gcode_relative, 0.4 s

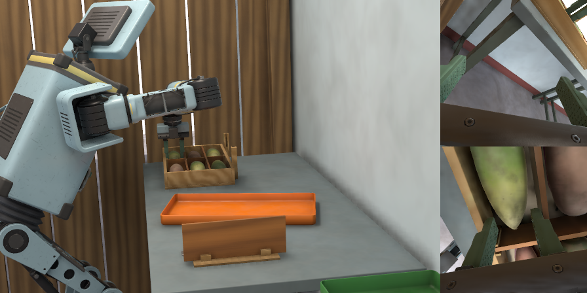R 433 -25 56, 1 3 -100, 91 -42 0, 42. L 199 264 -6, 77 -58 -27, -36 -75 56, 110. Base. Camera -596 -2115 585, 49 84 -21, 86 -51 -5

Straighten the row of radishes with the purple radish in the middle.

T1 G91 G1 X0.2 Y-0.1 Z-13.0
